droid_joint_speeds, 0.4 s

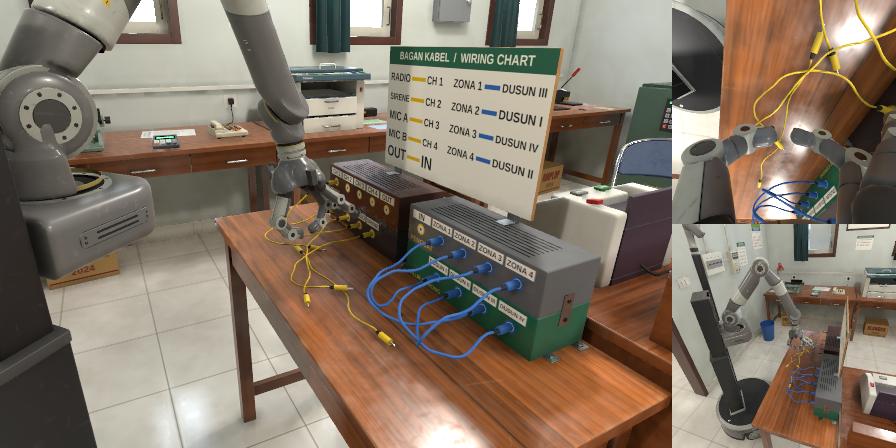R joints 20 33 2 123 -31 26 23, 484 -182 99, 2 -15 -99, 90 -43 9, 16, tips 0 -21 158, 30 125 157, 0 18 160, -30 125 157. Torso joints 783. Base. Camera -349 -600 494, 86 36 -37, 39 -92 0

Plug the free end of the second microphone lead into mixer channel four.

[0.06, 0.11, -0.31, 0.21, 0.32, -0.24, 0.60, 0.90, 0.000, 0.000, 0.000, 0.000, 0.000, 0.000, 0.000, 0.000, 0.000, 0.000, 0.000, 0.000, 0.000, 0.000, 0.000, 0.000]
